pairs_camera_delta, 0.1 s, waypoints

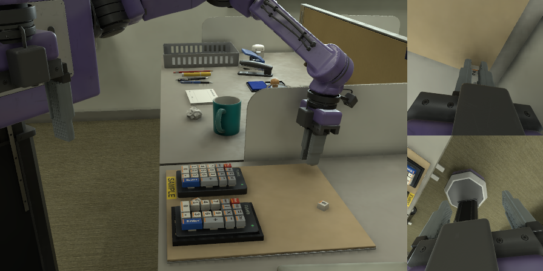R -203 10 464, 1 91 40, -57 34 -75, 94. L 243 48 929, -11 92 37, -31 -38 87, 16. Base. Camera 466, -1 -91 -40

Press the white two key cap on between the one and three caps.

R: position x=-1 y=+0 z=+0 | L: position x=-80 y=-1 z=-68 rotation rx=+0.1 ry=+0.0 rz=+0.2 grip=-1 | base forward=+1 left=+0 turn_left=+0.0
